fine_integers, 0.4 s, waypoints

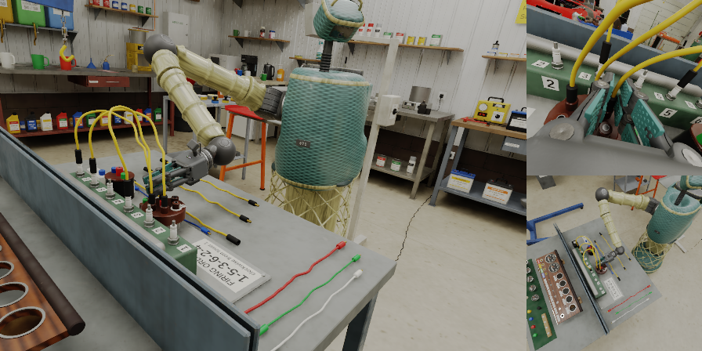R 860 -187 123, 92 -30 -25, -31 -95 1, 13. Base. Camera 1486 366 467, -87 -36 -34, -41 91 11
86039,-18745,12339,23125,-3607,17857,1264,0,0,0

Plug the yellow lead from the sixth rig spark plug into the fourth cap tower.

86007,-18735,12299,23233,-3572,17822,2764,4,2,-3
